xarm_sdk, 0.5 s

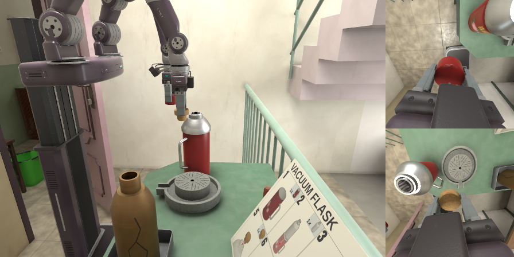R 441 -190 321, 1 0 -100, -1 -100 0, 50. L 369 97 302, 0 0 -100, -29 -96 0, 64. Base. Camera 520 -1014 539, -5 94 -33, 100 4 -2
right.set_servo_cartesian([440.7, -190.0, 320.6, 179.9, -0.3, -0.7])
right.set_gripper_position(451)
left.set_servo_cartesian([369.1, 97.3, 302.2, 179.8, 0.1, -16.6])
left.set_gripper_position(579)
base.move(0.0, 0.0, 0.0)

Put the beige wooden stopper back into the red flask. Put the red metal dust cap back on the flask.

right.set_servo_cartesian([481.5, -91.4, 344.3, 180.2, -0.1, 12.5])
right.set_gripper_position(360)
left.set_servo_cartesian([374.0, 115.5, 323.4, 180.2, 0.5, -13.3])
left.set_gripper_position(492)
